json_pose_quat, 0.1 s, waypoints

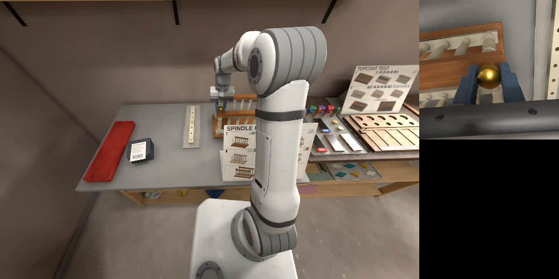R 584 143 225, 0 0 -100, -6 100 0, 26. Base. Camera -1 156 706, 62 5 -79, 8 -100 0
{"arm": {"position": [0.584, 0.143, 0.225], "rotation": [0.001, 0.031, -1.000, 0.002], "gripper": 0.026}, "base": [0.000, 0.000, 0.000]}

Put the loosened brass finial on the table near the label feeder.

{"arm": {"position": [0.584, 0.144, 0.247], "rotation": [0.002, 0.029, -1.000, 0.002], "gripper": 0.000}}
